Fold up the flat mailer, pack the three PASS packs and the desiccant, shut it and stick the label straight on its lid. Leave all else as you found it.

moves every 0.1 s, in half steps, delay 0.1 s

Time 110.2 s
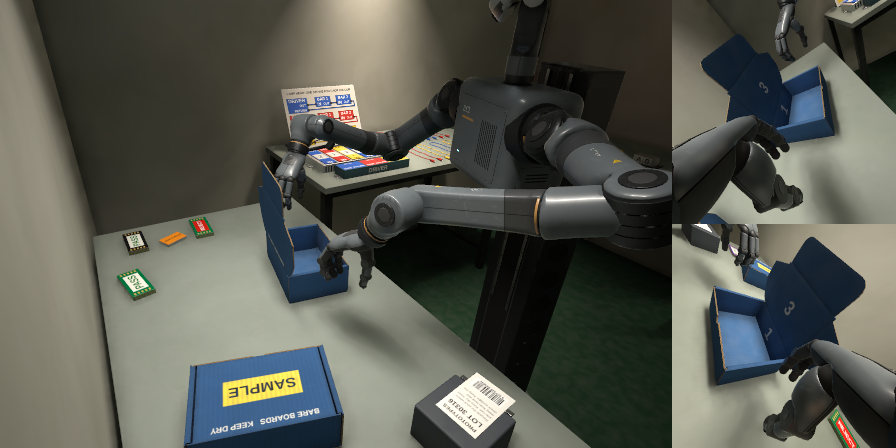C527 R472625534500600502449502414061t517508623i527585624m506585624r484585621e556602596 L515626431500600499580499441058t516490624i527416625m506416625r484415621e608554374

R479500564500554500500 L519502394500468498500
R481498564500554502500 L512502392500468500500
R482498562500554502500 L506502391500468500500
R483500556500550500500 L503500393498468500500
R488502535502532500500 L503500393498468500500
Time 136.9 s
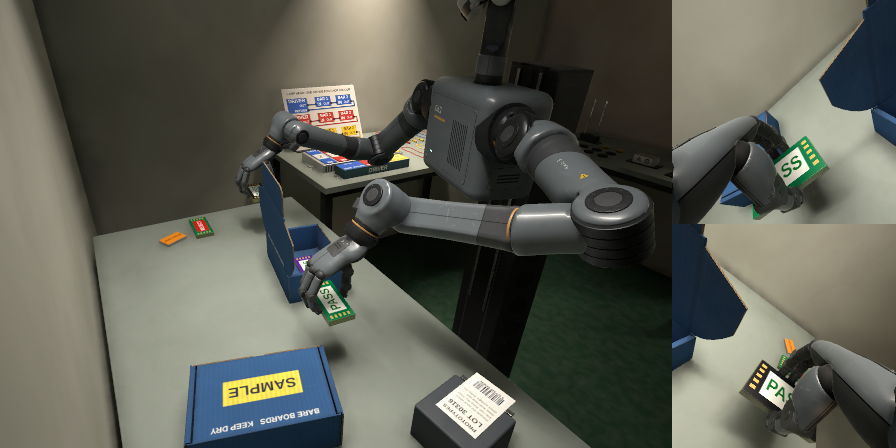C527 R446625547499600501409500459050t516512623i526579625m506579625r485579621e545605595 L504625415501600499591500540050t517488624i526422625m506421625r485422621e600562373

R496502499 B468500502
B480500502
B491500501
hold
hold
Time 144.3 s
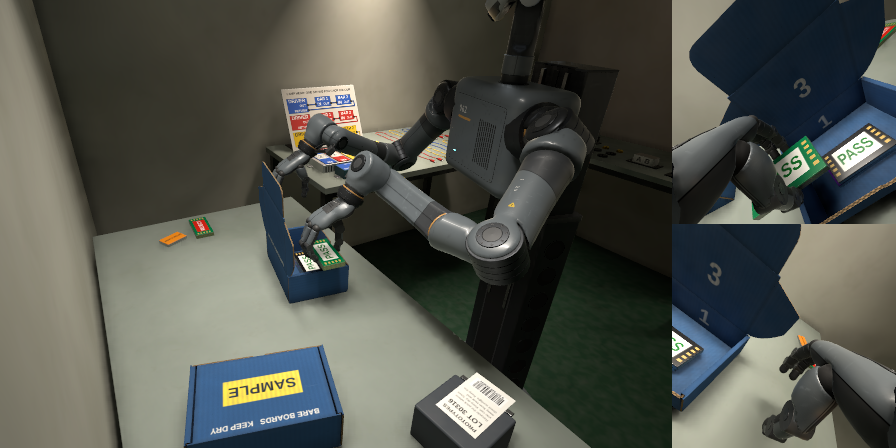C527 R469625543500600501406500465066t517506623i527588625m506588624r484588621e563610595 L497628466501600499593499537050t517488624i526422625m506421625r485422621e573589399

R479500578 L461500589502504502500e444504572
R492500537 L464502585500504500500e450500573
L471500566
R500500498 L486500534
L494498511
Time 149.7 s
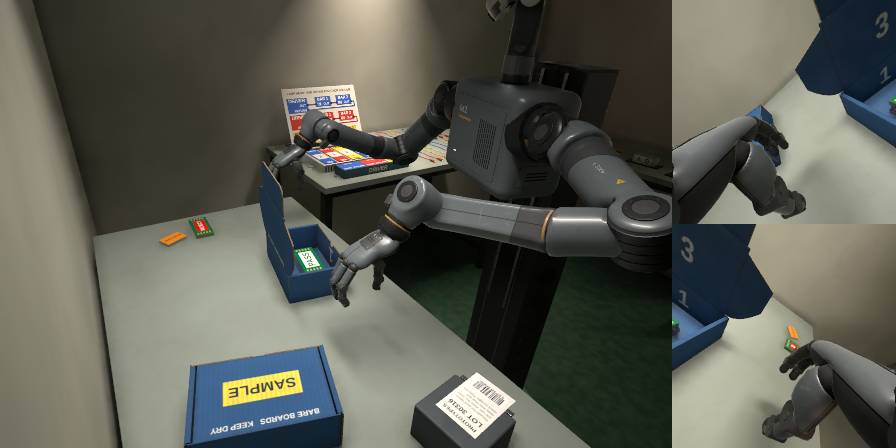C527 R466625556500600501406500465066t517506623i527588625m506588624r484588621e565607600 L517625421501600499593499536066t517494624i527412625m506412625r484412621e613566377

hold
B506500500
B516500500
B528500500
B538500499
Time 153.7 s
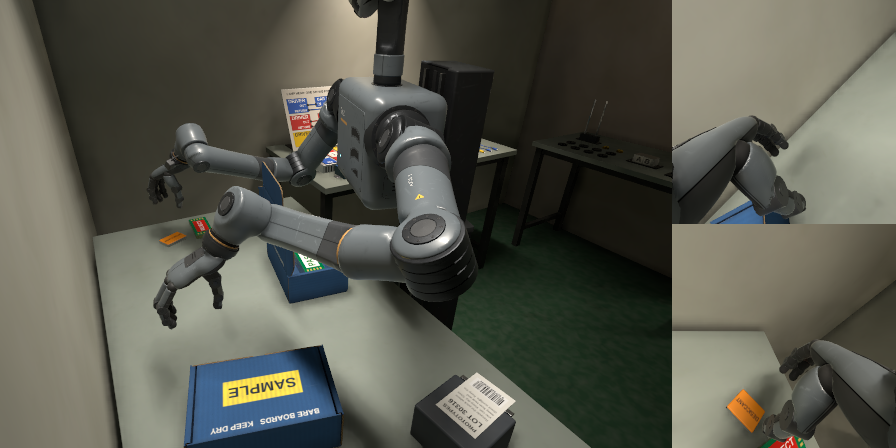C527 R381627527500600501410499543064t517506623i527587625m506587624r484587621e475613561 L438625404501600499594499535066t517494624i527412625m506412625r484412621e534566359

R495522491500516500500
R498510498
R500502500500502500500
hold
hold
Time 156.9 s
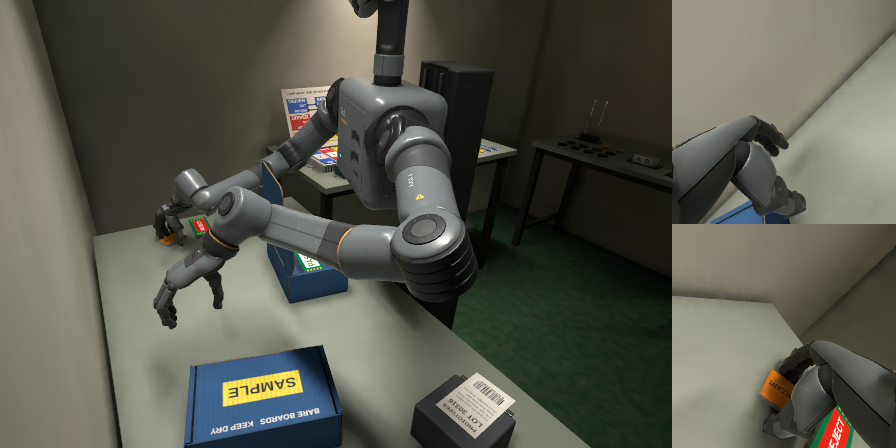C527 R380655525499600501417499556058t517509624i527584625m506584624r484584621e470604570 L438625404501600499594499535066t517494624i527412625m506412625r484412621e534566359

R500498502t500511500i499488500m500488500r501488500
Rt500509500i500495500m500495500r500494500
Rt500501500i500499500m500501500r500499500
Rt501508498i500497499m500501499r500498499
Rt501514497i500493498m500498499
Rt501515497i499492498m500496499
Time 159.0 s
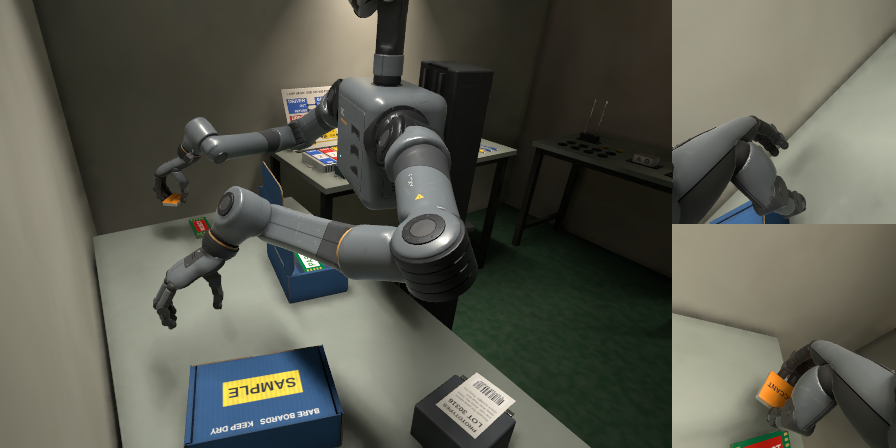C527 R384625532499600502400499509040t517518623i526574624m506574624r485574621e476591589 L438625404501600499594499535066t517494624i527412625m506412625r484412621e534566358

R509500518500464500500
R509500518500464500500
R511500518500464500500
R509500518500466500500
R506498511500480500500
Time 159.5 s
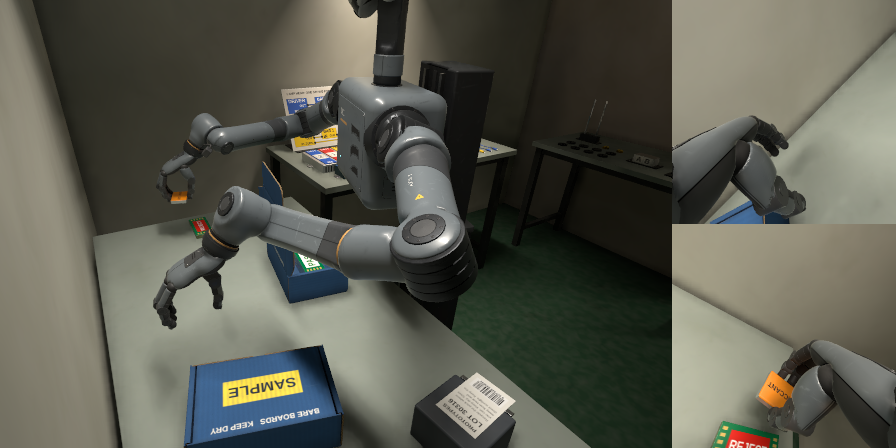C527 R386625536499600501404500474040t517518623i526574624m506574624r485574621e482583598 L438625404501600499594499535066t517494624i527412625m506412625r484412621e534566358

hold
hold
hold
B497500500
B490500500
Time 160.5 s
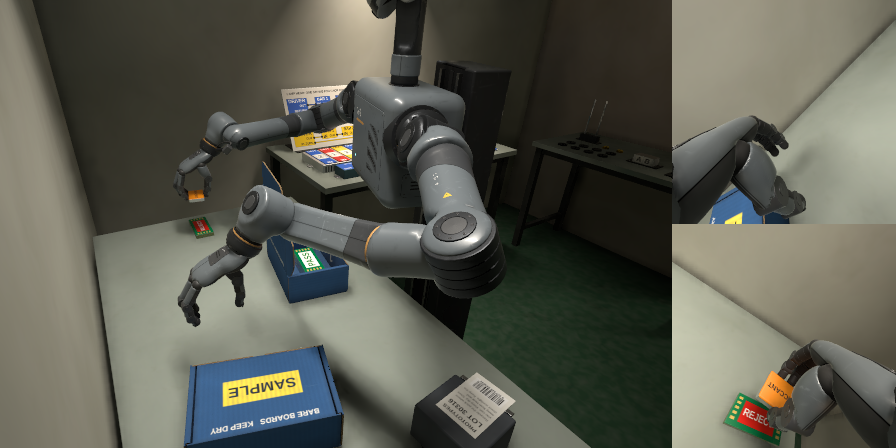C527 R400625541499600501406500465040t517518623i526574624m506574624r485574621e496581603 L451626407501600499594499535066t517494624i527412625m506412625r484412621e547566362

B437500501
B435500501
B434500501
B436500501
B440500501
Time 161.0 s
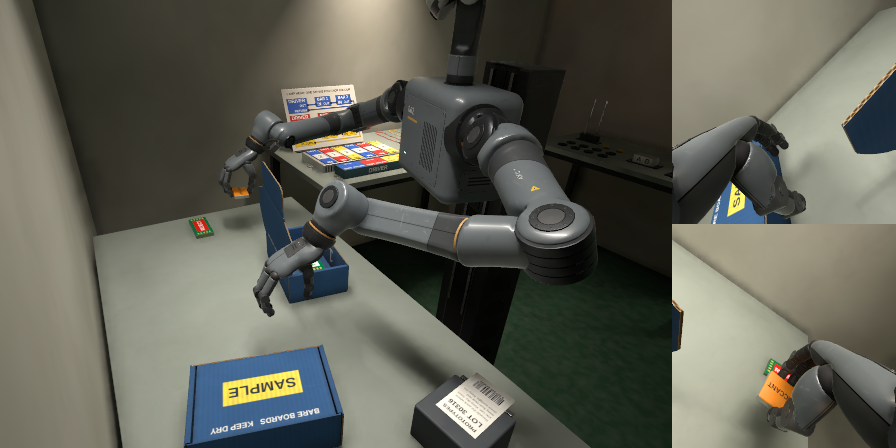C527 R433625548499600501406500465040t517518623i526574624m506574624r485574621e529581610 L485625415501600499594499535066t517494624i527412625m506412625r484412621e580566369

B445500501
Rt502516498 B453500500
B462500500
B472500500
B484500500
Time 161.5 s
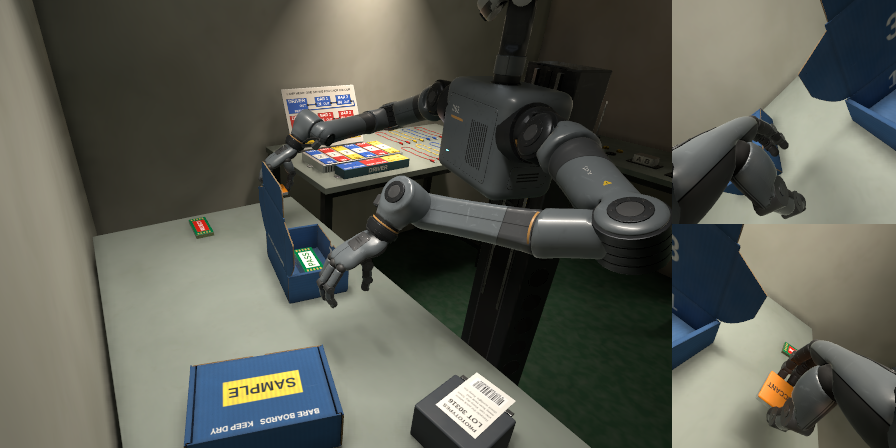C527 R461624554499600501406499465040t517518624i526574624m506574624r485574621e556581616 L513625421501600499593500536066t517494624i527412625m506412625r484412621e608566376

hold
hold
hold
hold
hold
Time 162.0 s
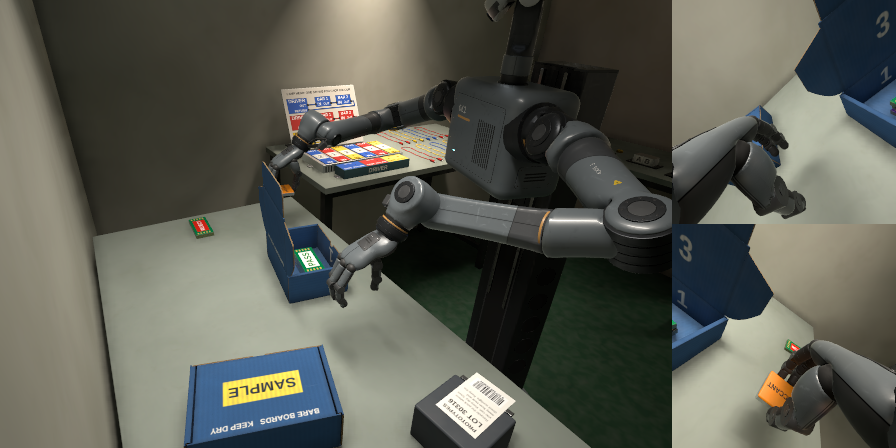C527 R464625555499600501406500465040t517518624i526574624m506574624r485574621e560581617 L516626421501600499593499536066t517494624i527412625m506412625r484412621e612566376

hold
hold
hold
R512502461 L499492506493522503500
R525502423 L500484510487544506500
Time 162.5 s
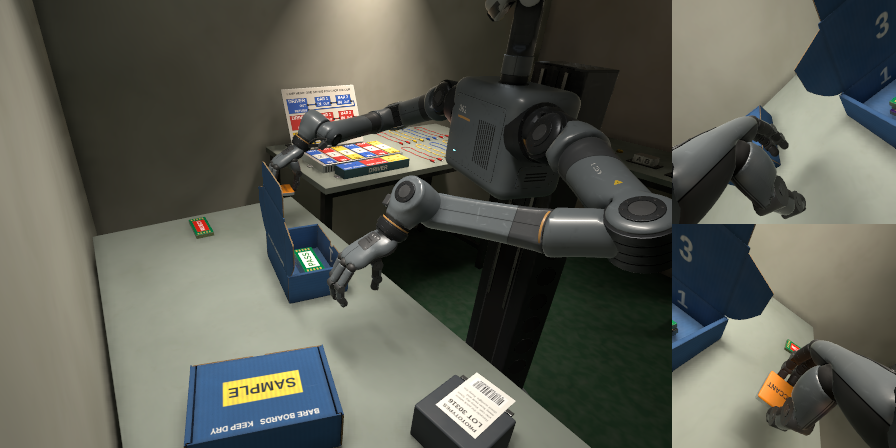C527 R464625555499600501406500465040t517518624i526574624m506574624r485574621e560581617 L516626422501600499593499536066t517494624i527412625m506412625r484412621e612566376

R529502408 L500482510483552505500
R529502408 L498482510483552505500
R527504409 L496482512485552508500
R527504409 L498482512485552508500
R529502411t500516497i500491499 L500482510485550506500
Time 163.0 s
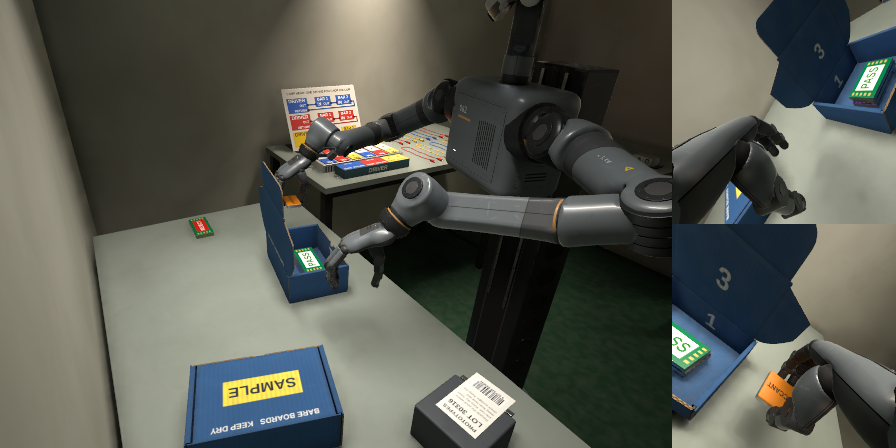C527 R471626532499600502406500465040t517518624i526574624m506574624r485574621e554590609 L515621424492599486599506490066t517494624i527412625m506412625r484412621e615558375

R531502408498498500500 L500482510485552506500
R529504410 L500482510485552506500
R527504411 L498482512485552508500
R527504411e467520440 L498482512485552508500
R529504411e468516438 L498482510483550505500
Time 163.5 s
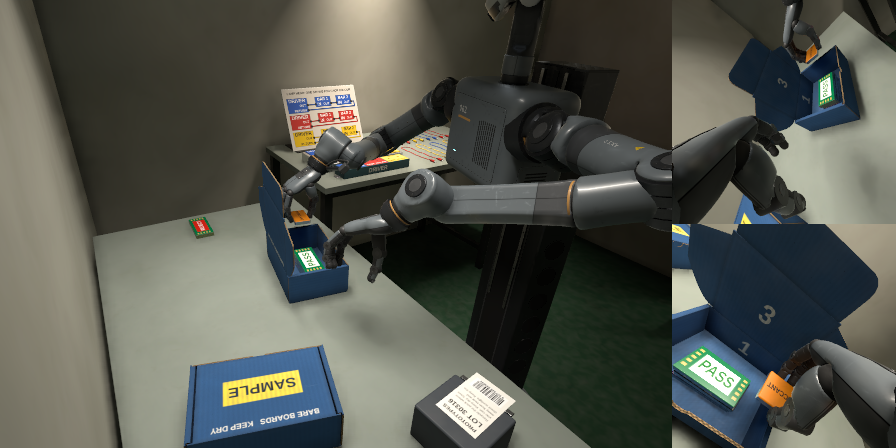C527 R479627508499600501406500465040t517518624i526574625m506574624r485574621e546598594 L515616427478595478582506443066t517494624i527412625m506412625r484412621e617548376

R528504415 L501484508485548506500
R525502423 L501486508487544506500
R516502450 L499490506491530503500
R508500477 L499494504496514501500
L500498502498504500500
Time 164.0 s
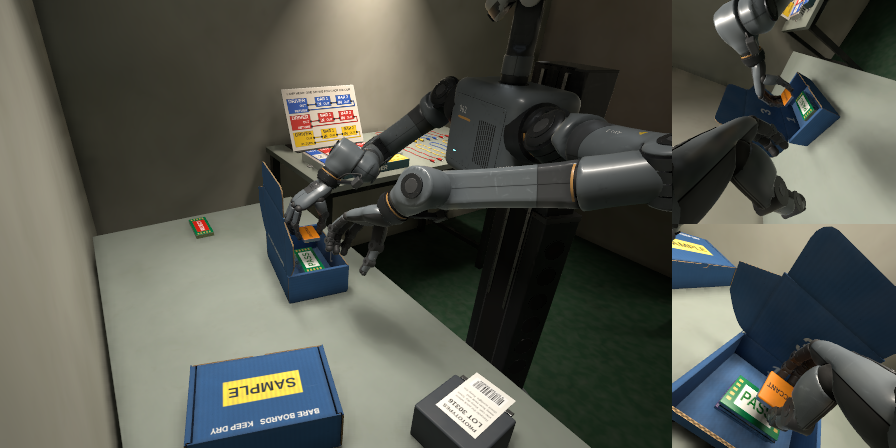C527 R486628487499600501407500465040t517518624i526574625m506574624r485574621e539602579 L514612429465591478553500415066t517494624i527412625m506412625r484412621e616542376

hold
hold
R500500500 L500500500500500500500
R500506500
R500532500500500498500
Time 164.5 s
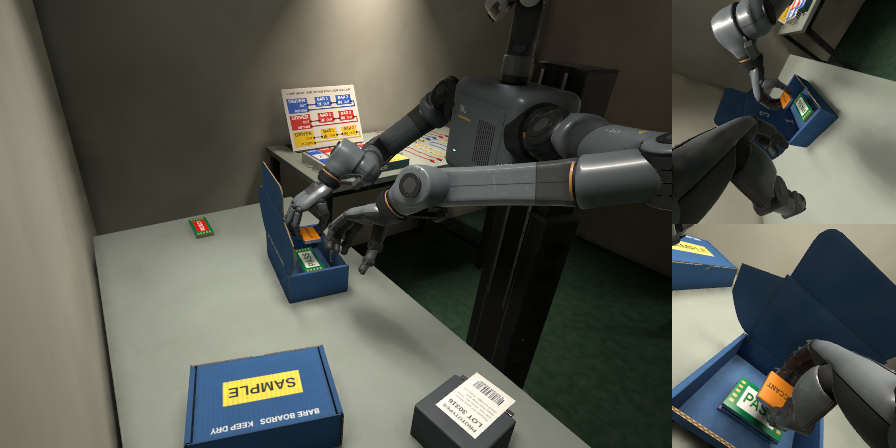C527 R486628486499600501407499464040t517518624i526574625m506574624r485574621e539603578 L514612429464591478551499414066t517494624i527412625m506412625r484412621e616542376

R500560500
R500568500
R498556500
R500542498
R500528498e504502503
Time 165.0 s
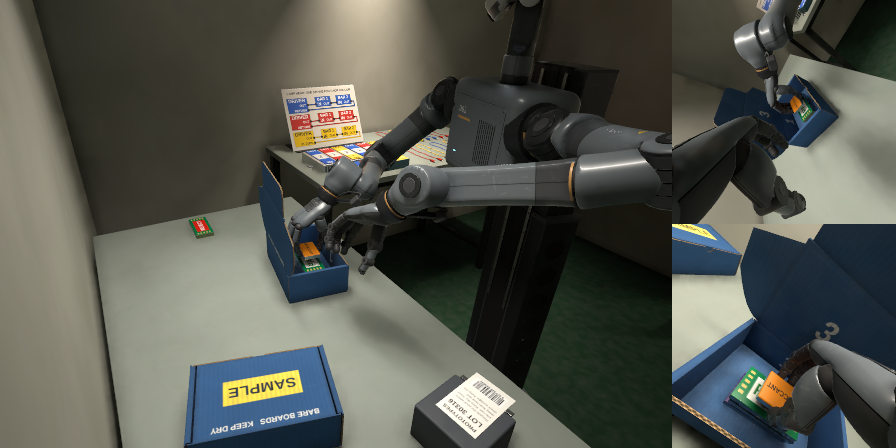C527 R486641486500600501407501465040t517518624i526574625m506574624r485574621e543606578 L514612430464591478551499414066t517494624i527412625m506412625r484412621e616542376

R500514500
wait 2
Rt501508499i500496500m500498500r500499500
Rt500499500i500499500m500499500r500499500
Ri500501500m500501500r500501500
Rt500499500i500502500m500502500r500502500
Rt500499500i500502500m500503500r500503500
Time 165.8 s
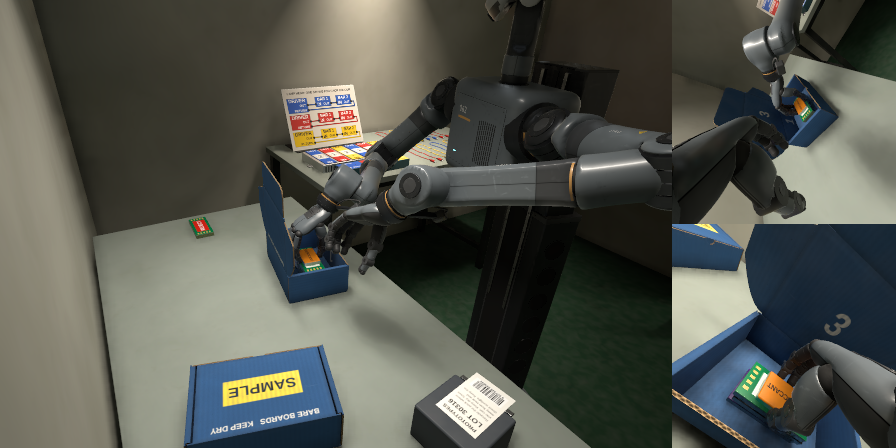C527 R486645486500600501407500464043t517515624i526575625m506575624r485575621e543606579 L514612429464591478551499414066t517494624i527412625m506412625r484412621e616542376

Rt500498500i500503500m500504500r500503500
Rt500492500i501508500m500510500r499509500
R500500500t500488500i501513500m500514500r499513500
Rt500485500i502516500m500516500r499516500
Rt500484499i502517499m500516500r498517500
Rt500484498i501512499m500516500r499516500
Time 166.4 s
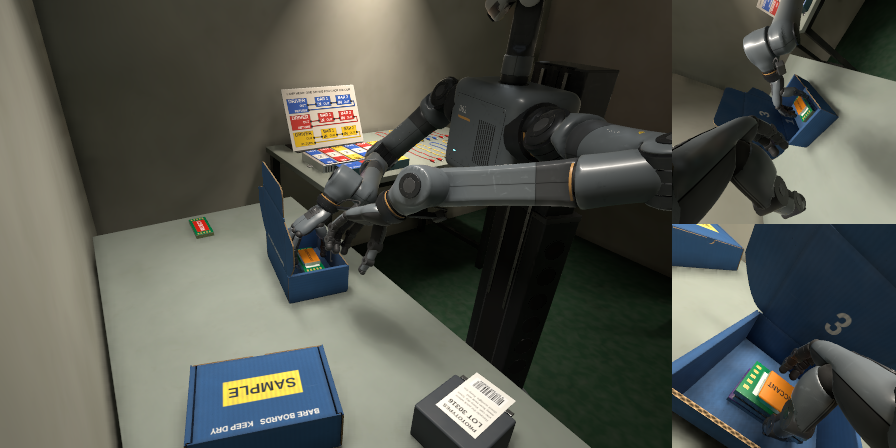C527 R486645486500600501407500464071t517503624i527590625m506591625r484590621e543606579 L514612429464591478551499414066t517494624i527412625m506412625r484412621e616542376

Ri501508499m500511500r499509500
Ri501506499r499506499
Rt500497499
Rt500496499
hold
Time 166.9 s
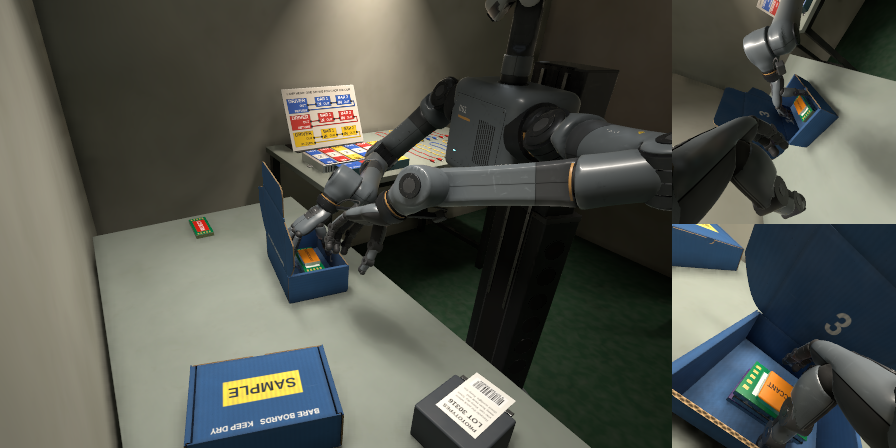C527 R486645486500600501407500464096t517490623i529606623m506607625r482607621e543606579 L514612429464591478551499414066t517494624i527412625m506412625r484412621e616542376

hold
Rt501495498
R502490500
R502474500t501494498
R500448498t500495498
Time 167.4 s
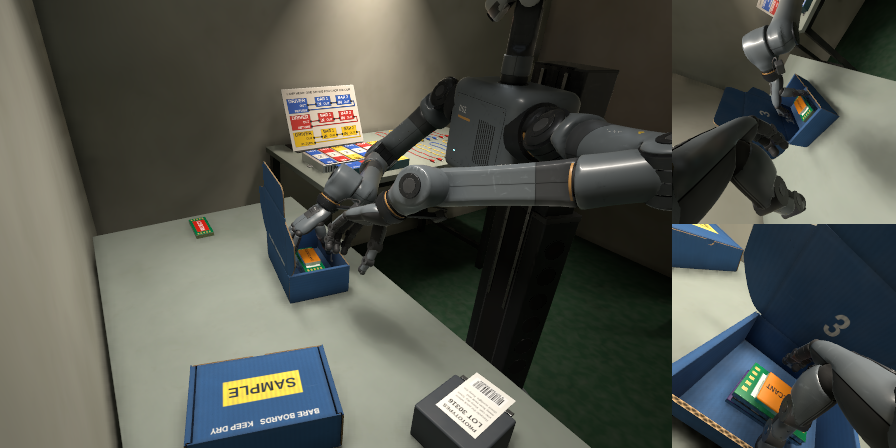C527 R486644486500600501407500464096t517488622i529606623m506607625r482607621e543606579 L514612429464591478551499414066t517494624i527412625m506412625r484412621e616542376

R499418496500500502500
R502396498496500513500
R513394508489500529500t500501501e498484526
R519402519485500540500t500503501
R524412526482500548500
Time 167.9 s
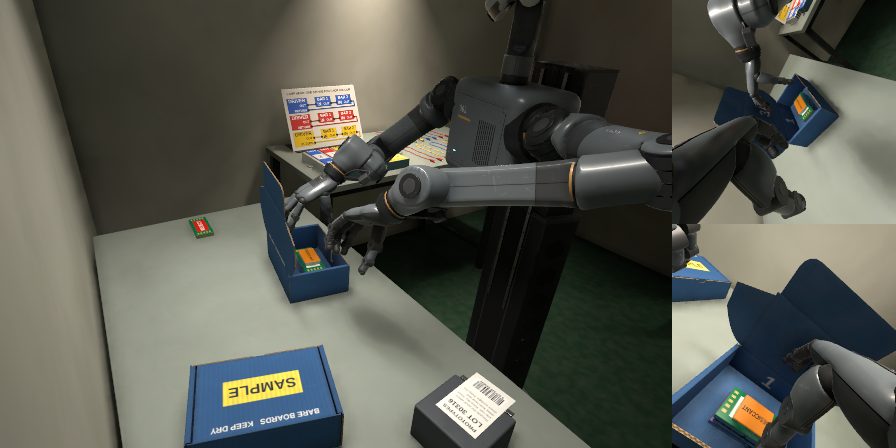C527 R487620486485599495408484465096t517485621i529606623m506607625r482607621e541603580 L514612429464591478551499414066t517494624i527412625m506412625r484412621e616542376

R522424526481500554500
R517432519481500556500
R509442510479500553500e536502538
R496452497479500553500e528504525
R484464485479500553500e519510505
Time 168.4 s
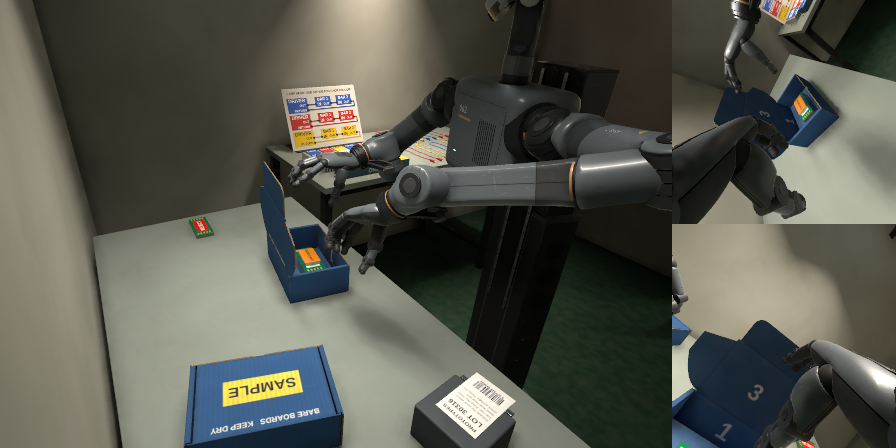C527 R490600491440577478428437472096t517487621i529606623m506607625r482607621e550603593 L514612430464591478551499414066t517494624i527412625m506412625r484412621e616542376

R472476475481500554500e510514491
R459484467481498552500e494512477
R448492461484498546500e479508466
R439502464489498533500e470502463
R438512470495498515500e467498464
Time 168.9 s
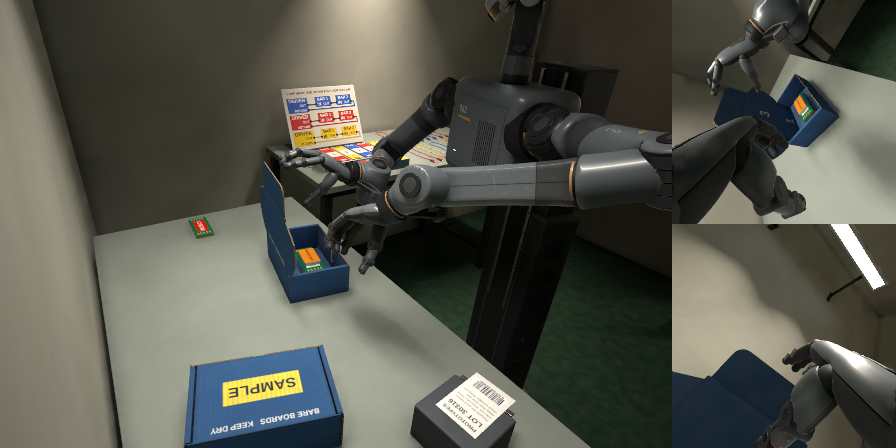C527 R478592482413538468465408485096t517487621i529606623m506607625r482607621e550605589 L514612429464591478551499414066t517494624i527412625m506412625r484412621e616542376

R451512480e476496476
R479504492
hold
hold
hold
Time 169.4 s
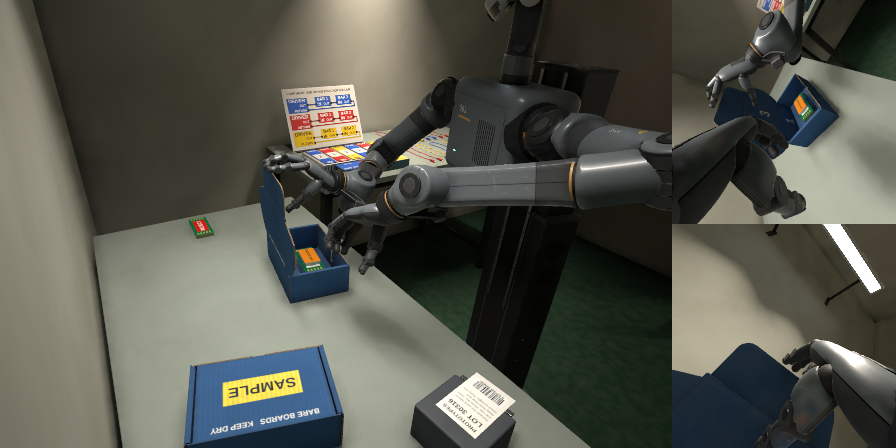C527 R470593479412534467468406486096t517487621i529606623m506607625r482607621e545605584 L514612429464591478551499414066t517494624i527412625m506412625r484412621e616542376

hold
R500502500
R500502500
hold
hold
hold
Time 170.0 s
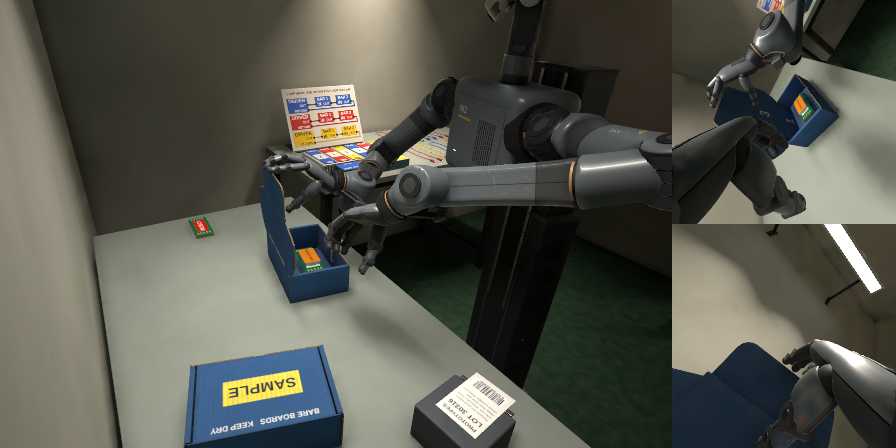C527 R470594479412535467468406486096t517487621i529606623m506607625r482607621e545605584 L514612429464591478551499414066t517494624i527412625m506412625r484412621e616542376

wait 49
R504514501
R508526503
R510524504
R512516504
R529518511
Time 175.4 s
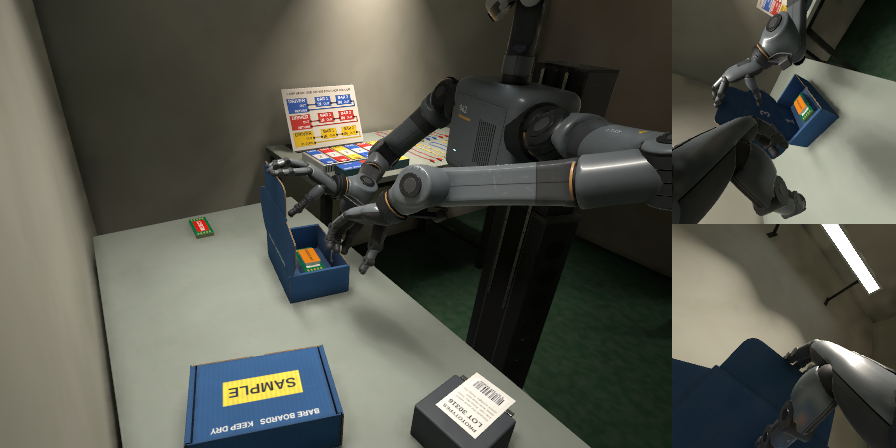C527 R472597479412534467469406487096t517487621i530610622m506608624r482609620e547606584 L514612430464591478551499414066t517494624i527412625m506412625r484412621e616542376

R547524520500500498500i499494502r500497501
R555534521i499492503
R551542521i499490504m500496501r501495502
R542554517i499488505m500495502r501493503e525504522
R532566513i498485506m500493502r501491503
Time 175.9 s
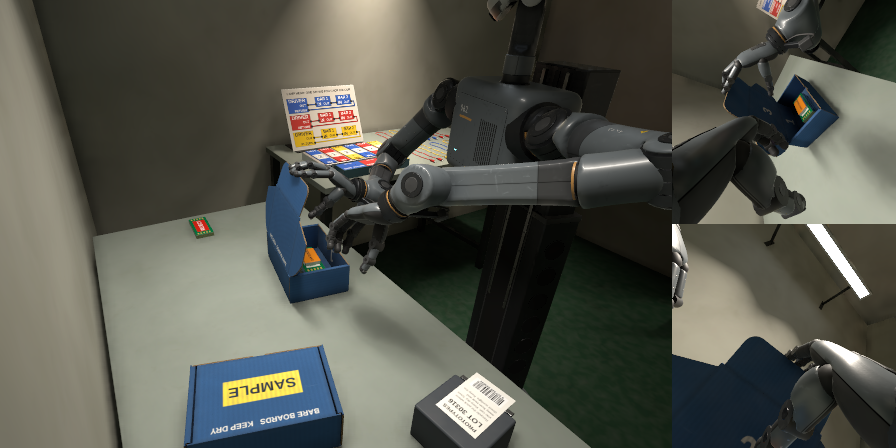C527 R486601485411532467471405488096t517486621i530615620m506611624r481613619e553607590 L514611430464591478551499414066t517494624i527412625m506412625r484412621e616542376

R517572509504500488500i498483507r501490504
R509560506504500487500i499486505m500495501r501493502
R506550503505500485500i499490503m500497500r500499500
R502548500507500483500i499493502m500500499r500503499
R490544496507500481500i500496501m500502499
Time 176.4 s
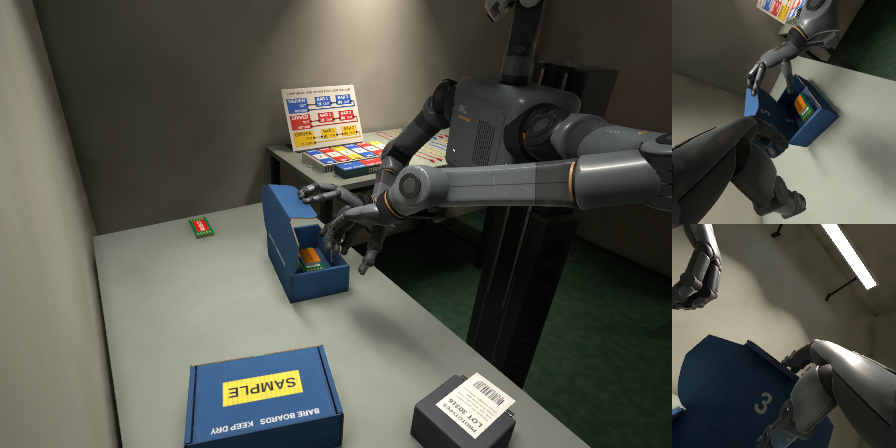C527 R490616486415540467463408485096t517487621i528600625m506603625r482603622e558609593 L514612429464591478551499414066t517494624i527412625m506412625r484412621e616542376

R481540493507500481500i500498500m500503499r500503499
R479528492507500485500i500499500
R486512498506500489500i500501500m500502500
R515486521503500492500i500504499m500501500
R541464545503496492500i500505498e521470556
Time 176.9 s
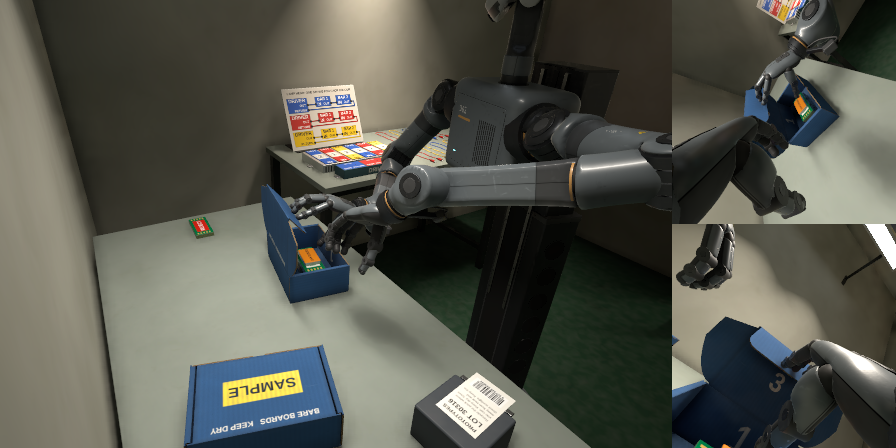C527 R487623486420553470451415480096t517487621i528600625m506607624r482607621e559610591 L514612429464591478551499414066t517494624i527412625m506412625r484412621e616542376

R532460562506490487500i500504499e515442580
R511468569511482482500
R495476568514478478500i500504498
R488480563512478478500
R486482561512478478500
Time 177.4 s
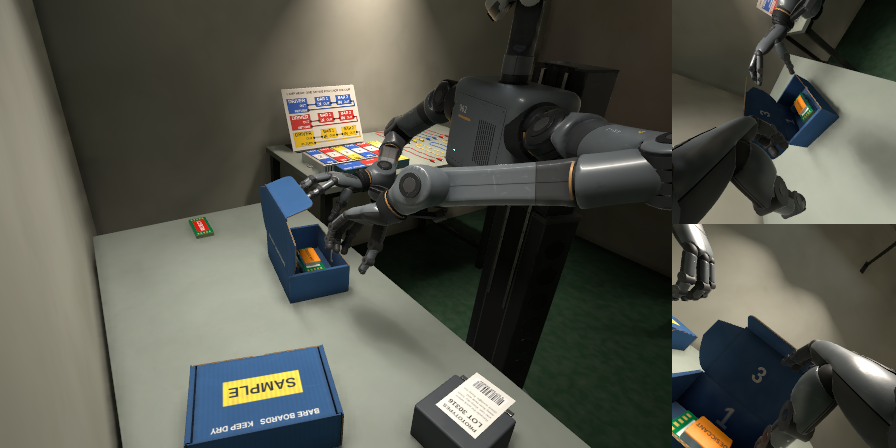C527 R492615503434567465443426465096t517487621i529603625m506607624r482607621e562593611 L514612430464591478551499414066t517494624i527412625m506412625r484412621e616542376

R486482561514478478500
R486482561514480478500e508380540
R487484557511482480500e512390528
R492490535506488487500e510434514
Re502478502
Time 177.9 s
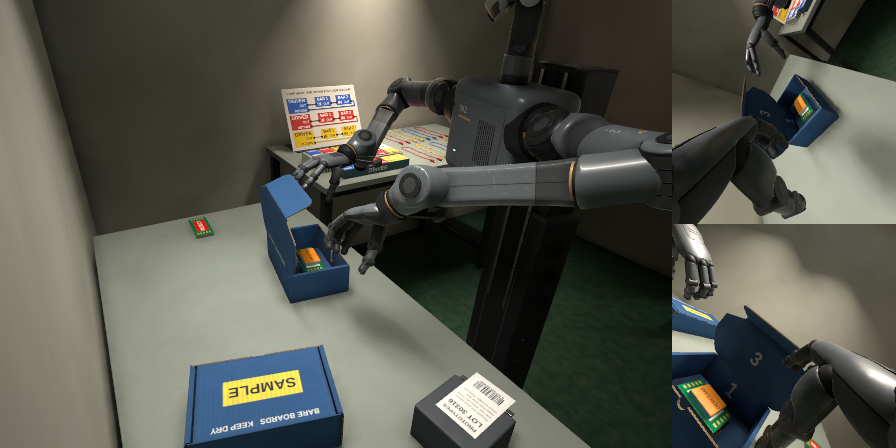C527 R489611518456582464438442446096t517487621i529602625m506607624r482607621e564562624 L514612430464591478551499414066t517494624i527412625m506412625r484412621e616542376

R500500502
hold
hold
hold
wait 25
R500496500e500498500 L500496500e500492500
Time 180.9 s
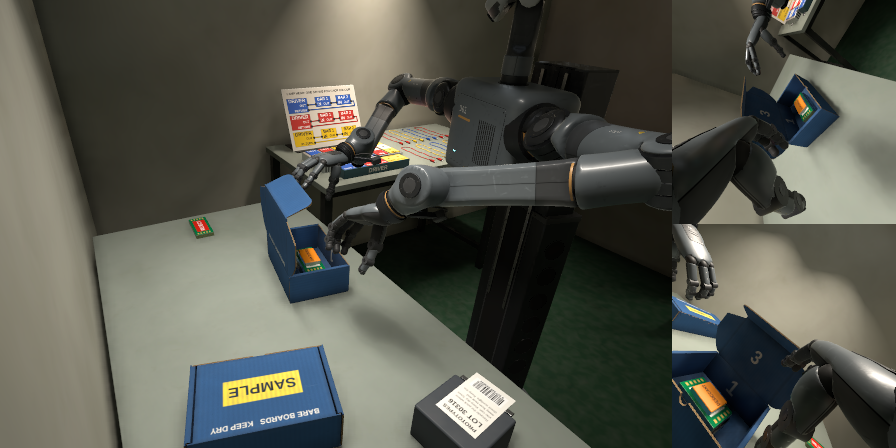C527 R489611519457582463438443446096t517487621i529602625m506607624r482607621e564559625 L514612430464591478551499414066t517494624i527412625m506412625r484412621e616542376

R500484500e500486500 L500484500e500480500
R500468500e500468500 L500466500e500466500
R500454500e500454500 L502454500e502456500
R500448500e500450500 L502448500e502452500
R500450500e500450500 L500450500e502454500
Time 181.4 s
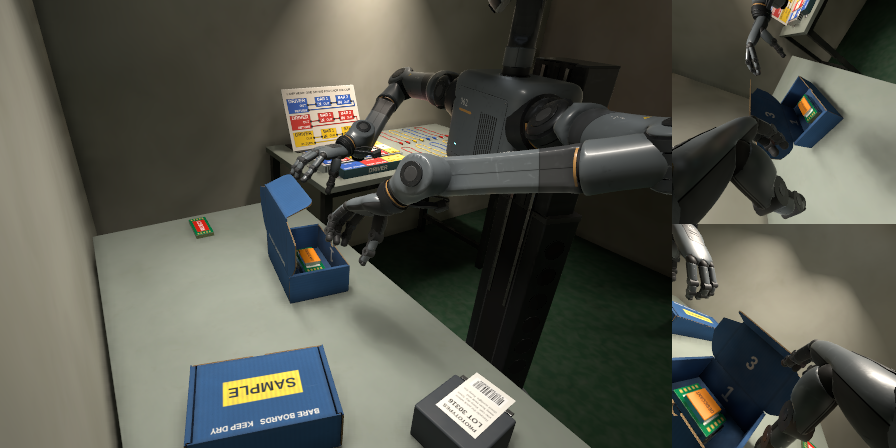C527 R489604519457582463438443446096t517487621i529602625m506607624r482607621e564553625 L514605429464591478551499414066t517494624i527412625m506412625r484412621e616536376

R500460500e500458500 L500460500e500460500
R500462500e500462500 L500462500e500460500
R500462500e500464500 L500462500e500460500
R500472500e500472500 L500472500e498468500
R500486500e500486500 L500486500e496482497
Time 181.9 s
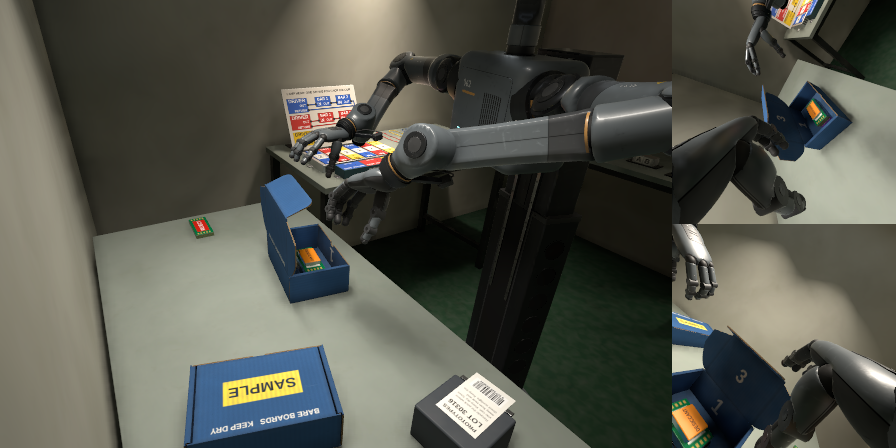C527 R489592519457582463438443446096t517487621i529602625m506607624r482607621e564541625 L514593430464591478551499414066t517494624i527412625m506412625r484412621e616524376

hold
hold
hold
hold
hold
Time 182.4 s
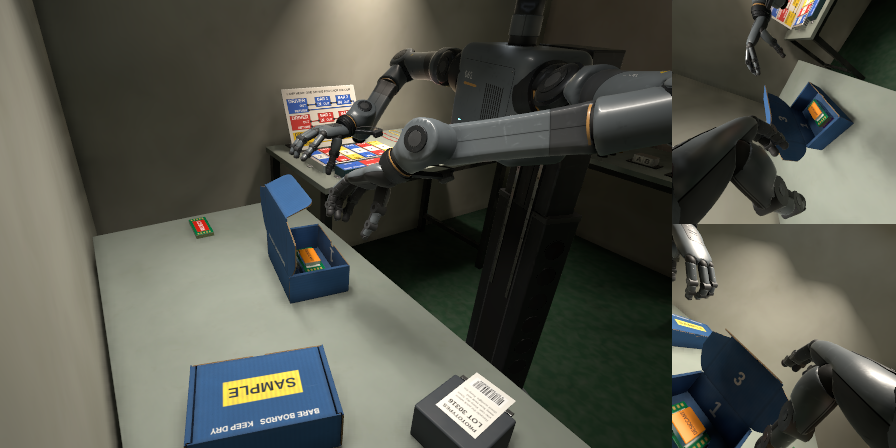C527 R489591519457582463438443446096t517487621i529602625m506607624r482607621e564539624 L514592430464591478551499414066t517494624i527412625m506412625r484412621e616522376

hold
hold
hold
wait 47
R494514511510500512500t500513502i500495500m500494500r501494500 L501516504505488509500t500495500i500504500m500505500r500505500
R488526524520502524500t500519502i499490500m500488500r501489500 L506532513511478518500e525550496
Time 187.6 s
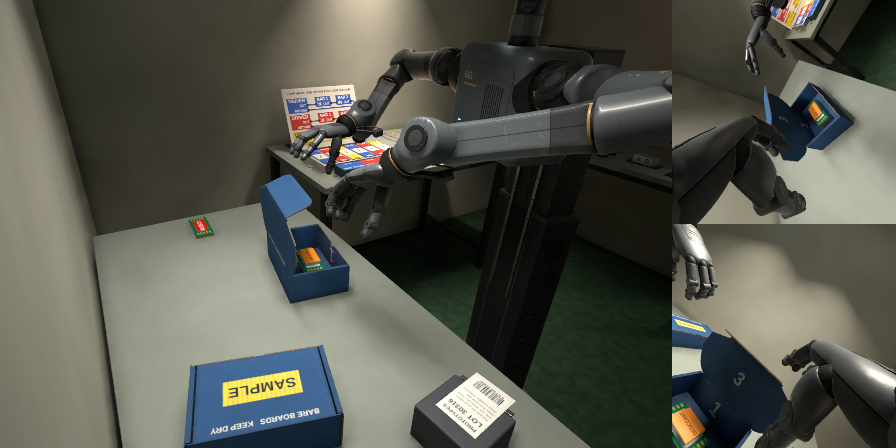C527 R489591519457582463438443446096t517487621i529604624m506607624r482607621e564539624 L514592430464591478551499414066t517494624i527412625m506412625r484412621e616522376

R485532530522504528500t500518501i499487500m500487500r501488500 L511540522517474521500t500495500i500504500m500505500r500505500
R484534534525502531500t500514500i499488500m500487500r501488500 L510544524518472523500t500496500i500504500m500504500r500504500
R482538538529502533500t500507500i499487500m500488500r501488500 L510548526518468527500i500502500m500501500
R479544539531504535500t499506500i499495500m500488500r501488500 L508554524519468532500t500501500m500501500r500501500e571674546
R477548543530504537500i500495500m500495500r500495500 L504556525518474537500t500499500i500501500m500501500r500501500e582678578
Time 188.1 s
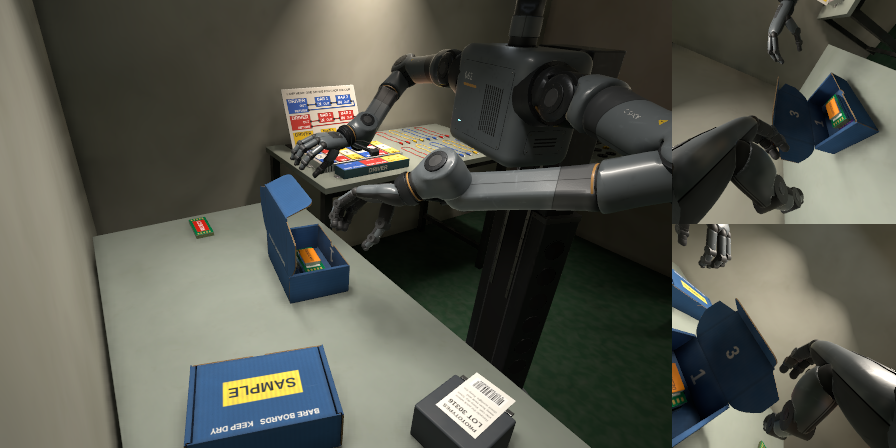C527 R484599527435574482452442434061t517510623i527585625m506588624r484589621e566544625 L515602435452585480568522430053t517488624i527418625m506419625r484419621e625546377

R476548545532502542500i500497500m500496500r500495500 L501558529514484539500t500494500i500504500m500503500e584664605
R475546541534494542500t500504500m500501500 L491542521499512532500t500498500i500501500m500501500e549596575
R472542534534484538500t500501500m500498500r500498500 L478520509484538524500
R471528518530470529500t500503500i500498500e469482493 L470506499477552517500i500499500
R471516501527456521500t500499500i500499500 L468500495475556514500
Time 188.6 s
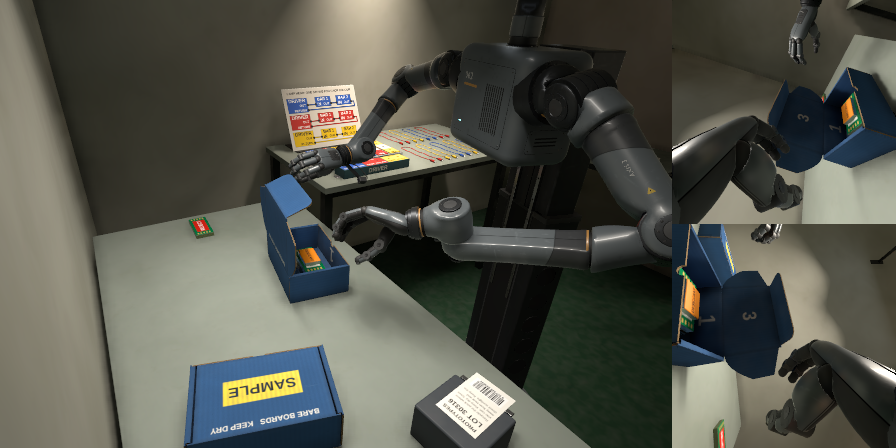C527 R476610539412547497476450417050t517515623i527580625m506582624r484580621e566552623 L513612441429569485557545432049t517485624i527420625m506420625r484420621e639577394

R472504495524448514500 L469496493473556514500
R477498494521446508500i500501500 L470492495473556514500
R477496492519446505500 L470492497473556514500
R475496490521446506500e433452467 L468494497476554512500
R474496488521444506500e428450460 L466494495476554512500
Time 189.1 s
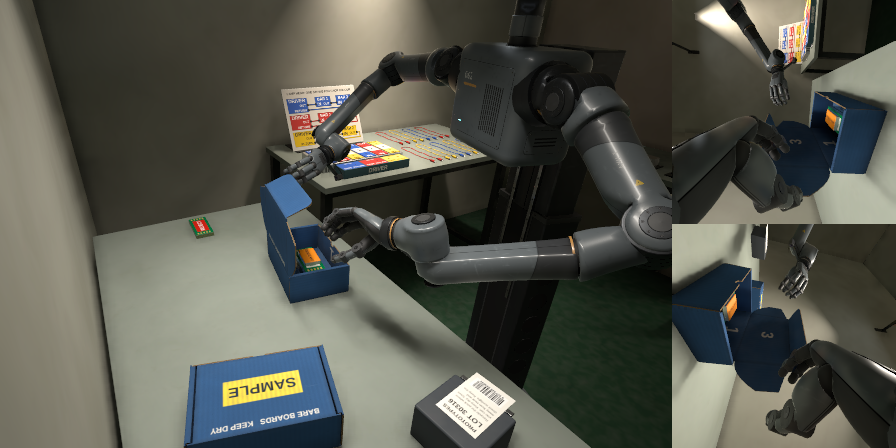C527 R470611536414537465524468408050t517514623i527580625m506581624r484580621e553541619 L505611440419558510509528404050t517486624i527420625m506420625r484420621e624572387

R474494488521444506500e429460452 L468496495474554512500
R476494486521444508500e427466441 L468496497474556512500
R476494484521446508500e419464426 L465498502476554512500
R474494486521446508500e416462407 L456508511480544511500
R470494483521444508500e418472391 L450518518485534508500
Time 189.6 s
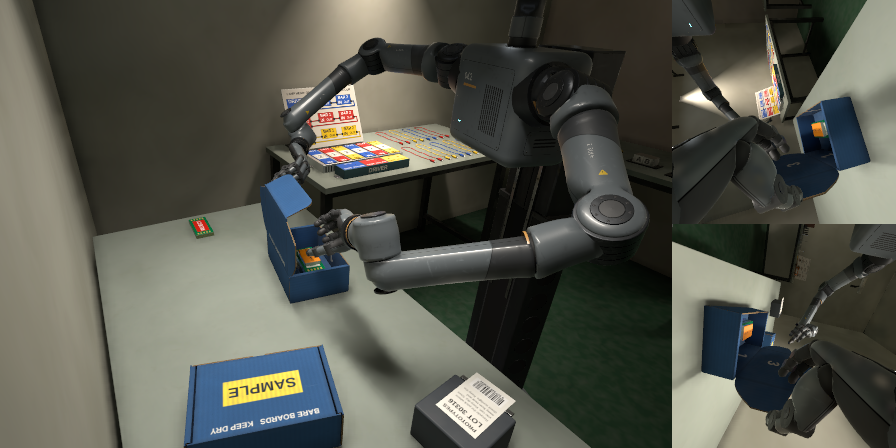C527 R464610532438542434569488428050t517514623i527580625m506581624r484580621e533530604 L496611440425555537458503409050t517486624i527420625m506420625r484420621e602568385

R469496479521444508500e432488383 L453526525491518503500
R470500473519446507500e439512375 L459528526496506501500
R474508463515456507500e454532383 L476520520
R476518451512468504500e472552396
R482528448506484503500e483554416 Lt501495500
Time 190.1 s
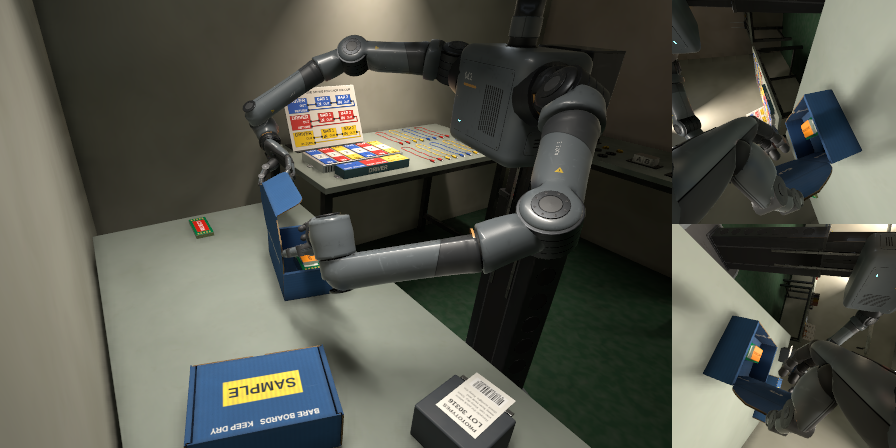C527 R457610525471553420595504469050t517514623i527580625m506581624r484580621e516530573 L485616445429555545444494418054t516490624i527420625m506420625r484420621e586570392

R487530453e494546438
R494520473 Lt501495500
Lt502494500
R500502502 Lt502494500
Lt502493500
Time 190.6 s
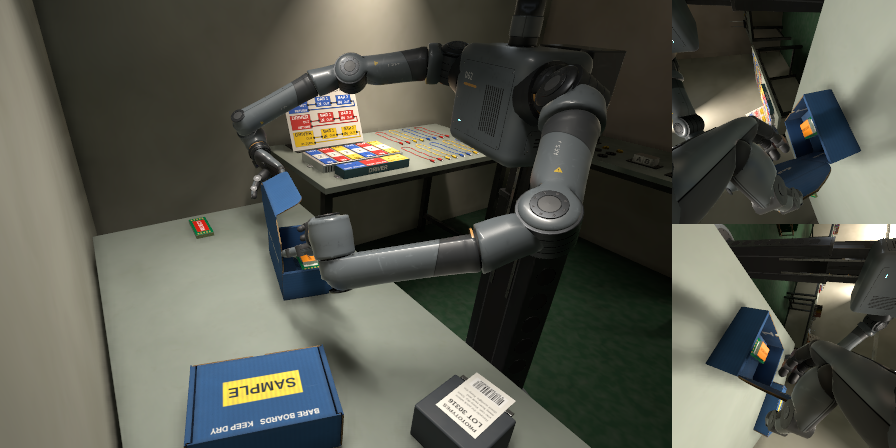C527 R455615516476555420597506476051t517513623i527580625m506581624r484580621e514539560 L485616445429555544444494417052t516489624i527420625m506420625r484420621e586570392

hold
hold
R506498511501520496500t500503500i500497500m500497500r500497500 L482504513503496494500t501497500i500503500m500503500r500503500
R515498523499542492500t500505500i500495500m500495500r500495500 L466506523504490490500t501499500i500505500m500506500r500505500
R517500521499544494500t500505500m500495500r500495500 L478506523503482494500t500501500i500505500r500505500
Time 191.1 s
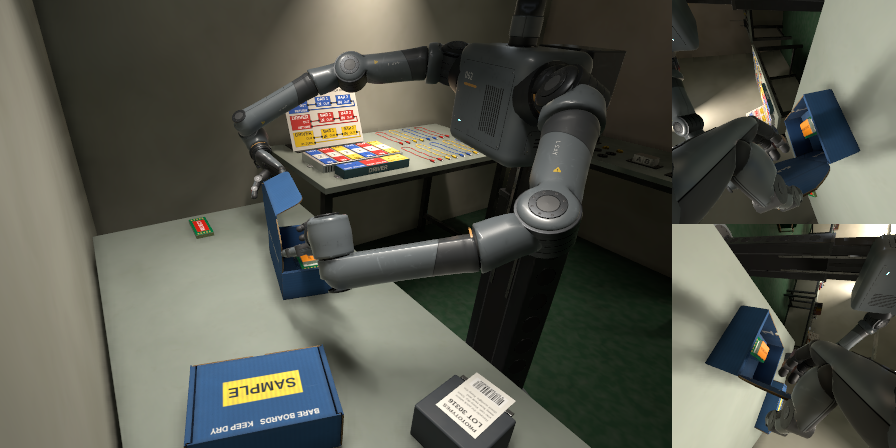C527 R455615517472555421595505470049t517514623i527580625m506580624r484580621e514536563 L483617446429555544445495417049t517486624i527420625m506421625r484420621e584570393

R516504511498536498500t500504500i500495500m500495500r500495500 L499506516502474498500i500505500m500506500r500505500
R514504498498530500500t500504500i500495500m500495500r500495500 L511508508502470500500i499505500m500506500r500505500
R515504494500530500500t500498500i500495500m500495500r500495500 L511508506502468502500i499506500m500506500r500505500
R517504495500532500500i500495500m500495500r500499500 L513506508502466502500i499506500m500506500r500505500
R521506495498534502500i500495500m500495500r500501500 L516504511502464502500i499506500m500506500r500505500
